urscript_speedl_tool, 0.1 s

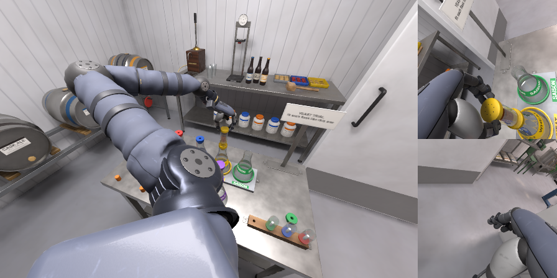R 470 250 -39, 0 100 0, 96 0 27, 96, tips 15 -12 123, 21 106 124, 4 106 125, -13 107 122, -28 104 102. L 73 385 519, 0 100 0, -98 0 -19, 33, tips 15 -22 124, 24 -70 125, 6 -70 125, -10 -43 56, -22 -42 51. Head 75 41. Camera 694, 0 66 76, 100 0 0

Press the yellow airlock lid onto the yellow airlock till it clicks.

speedl(in_tool([0.000, 0.000, 0.000, 0.00, 0.00, 0.00]), a=5) # right
rq_move(0) # right
set_thumb([0.000, 0.000, 0.000]) # right
set_index([0.000, 0.000, 0.000]) # right
set_middle([0.000, 0.000, 0.000]) # right
set_ring([0.000, 0.000, 0.000]) # right
set_little([0.000, 0.000, 0.000]) # right
speedl(in_tool([0.000, -0.003, 0.032, 0.00, 0.00, 0.00]), a=5) # left
rq_move(209) # left
set_thumb([0.010, -0.119, -0.040]) # left
set_index([-0.010, 0.060, -0.020]) # left
set_middle([-0.009, 0.061, -0.030]) # left
set_ring([0.000, 0.000, 0.000]) # left
set_little([0.000, 0.000, 0.000]) # left
set_head([0.00, 0.00])
